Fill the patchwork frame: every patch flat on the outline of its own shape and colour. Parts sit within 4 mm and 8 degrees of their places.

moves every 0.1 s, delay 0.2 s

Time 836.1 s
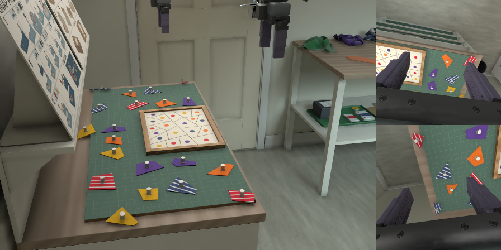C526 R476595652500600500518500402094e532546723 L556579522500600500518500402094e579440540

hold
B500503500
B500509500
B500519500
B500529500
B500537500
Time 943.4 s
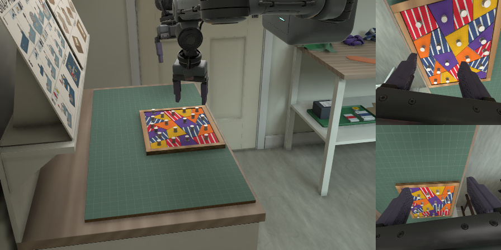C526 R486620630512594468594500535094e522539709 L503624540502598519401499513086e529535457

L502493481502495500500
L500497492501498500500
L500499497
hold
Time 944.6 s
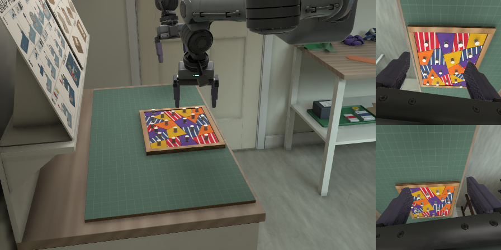C526 R486620630512594468594500535094e522539709 L505620527499597524400500499094e540535447

hold
hold
hold
hold
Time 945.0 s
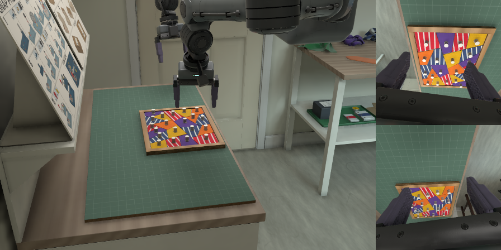C526 R486620630512594468594500535094e522539709 L505620527499597524400500499094e540535447

done
